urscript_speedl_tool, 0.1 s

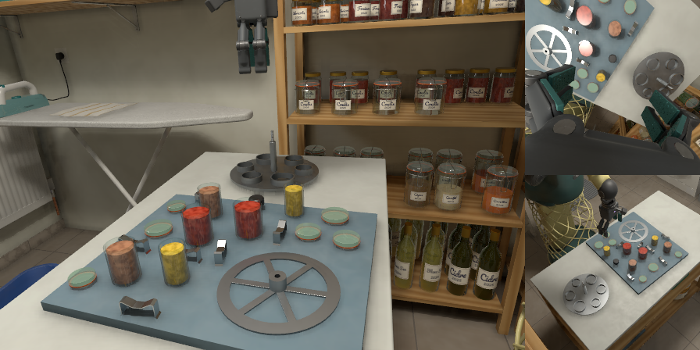R -18 81 773, 0 100 0, 6 0 100, 112. Base. Camera 410, -2 37 93, 100 6 0

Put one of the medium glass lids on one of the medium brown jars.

speedl(in_tool([-0.006, -0.004, 0.021, 0.00, 0.00, 0.00]), a=5)
rq_move(91)
set_base([0.000, 0.000, 0.00])
